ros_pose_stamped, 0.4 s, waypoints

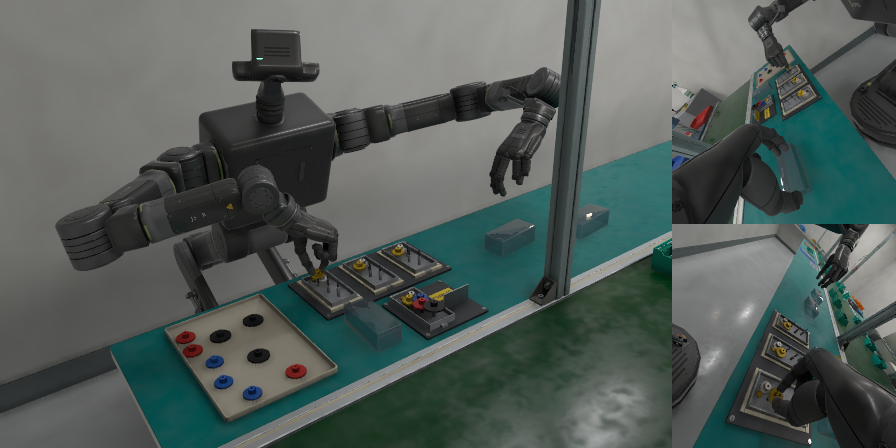R 444 -87 52, 0 0 -100, 17 98 0, 1, tips 15 33 124, 16 55 126, 7 44 68, -10 41 61, -22 40 55. L 502 380 121, 0 0 -100, -17 99 0, 59, tips 15 -10 125, 24 -84 125, 6 -84 125, -10 -40 66, -21 -39 60. Base. Camera 1400 -604 661, -78 46 -43, 53 84 -7
right_pose: {position: {x: 0.4445, y: -0.0865, z: 0.0523}, orientation: {x: 0.087, y: 0.996, z: 0.000, w: 0.002}}
right_gripper: {position: 0.0008}
right_thumb: {thumb_x: 0.0150, thumb_y: 0.0334, thumb_z: 0.1244}
right_index: {index_x: 0.0162, index_y: 0.0548, index_z: 0.1256}
right_middle: {middle_x: 0.0067, middle_y: 0.0435, middle_z: 0.0678}
right_ring: {ring_x: -0.0099, ring_y: 0.0407, ring_z: 0.0605}
right_little: {little_x: -0.0217, little_y: 0.0404, little_z: 0.0547}
left_pose: {position: {x: 0.5018, y: 0.3802, z: 0.1210}, orientation: {x: 0.085, y: -0.996, z: 0.002, w: 0.000}}
left_gripper: {position: 0.0595}
left_thumb: {thumb_x: 0.0152, thumb_y: -0.0098, thumb_z: 0.1246}
left_index: {index_x: 0.0238, index_y: -0.0843, index_z: 0.1253}
left_middle: {middle_x: 0.0062, middle_y: -0.0842, middle_z: 0.1255}
left_ring: {ring_x: -0.0096, ring_y: -0.0403, ring_z: 0.0660}
left_little: {little_x: -0.0212, little_y: -0.0390, little_z: 0.0598}
base: {forward: 0.0000, left: 0.0000, turn_left: 0.000}

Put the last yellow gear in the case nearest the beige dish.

right_pose: {position: {x: 0.4449, y: -0.0883, z: 0.0521}, orientation: {x: 0.087, y: 0.996, z: 0.000, w: 0.002}}
right_gripper: {position: 0.0000}
right_thumb: {thumb_x: 0.0154, thumb_y: 0.0384, thumb_z: 0.1232}
right_index: {index_x: 0.0171, index_y: 0.0509, index_z: 0.1244}
right_middle: {middle_x: 0.0066, middle_y: 0.0435, middle_z: 0.0676}
right_ring: {ring_x: -0.0100, ring_y: 0.0405, ring_z: 0.0608}
right_little: {little_x: -0.0212, little_y: 0.0398, little_z: 0.0550}
left_pose: {position: {x: 0.5020, y: 0.3805, z: 0.1206}, orientation: {x: 0.085, y: -0.996, z: 0.002, w: 0.000}}
left_gripper: {position: 0.0598}
left_thumb: {thumb_x: 0.0154, thumb_y: -0.0093, thumb_z: 0.1246}
left_index: {index_x: 0.0237, index_y: -0.0837, index_z: 0.1253}
left_middle: {middle_x: 0.0062, middle_y: -0.0839, middle_z: 0.1254}
left_little: {little_x: -0.0208, little_y: -0.0389, little_z: 0.0596}
